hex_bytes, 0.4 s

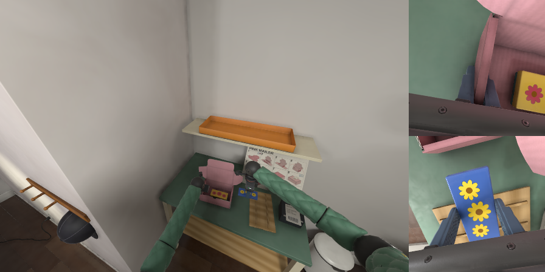R 278 781 607, 1 100 0, 30 0 95, 55. L -11 884 714, 16 86 49, 95 0 -31, 9. Base. Camera 909, 0 50 86, 100 0 0

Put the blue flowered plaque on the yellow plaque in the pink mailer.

C6282485C8137F981F8A38007FA806800800800FFF800800800
